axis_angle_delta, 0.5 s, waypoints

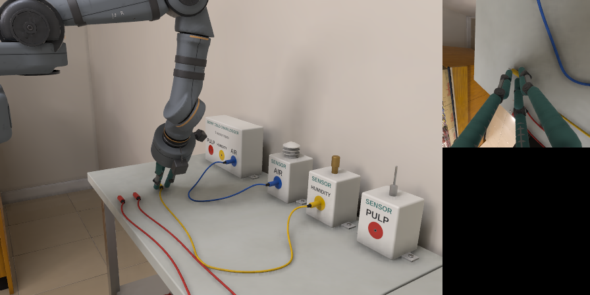R 506 152 23, 5 63 -77, 83 -45 -32, 19. Base. Camera 133 -790 403, 49 83 -27, 86 -51 1

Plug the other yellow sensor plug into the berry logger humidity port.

position: 0.1 0.2 -0.6; rotation: -0.24 -0.83 -0.50 0.2
base: 0.0 0.0 0.0
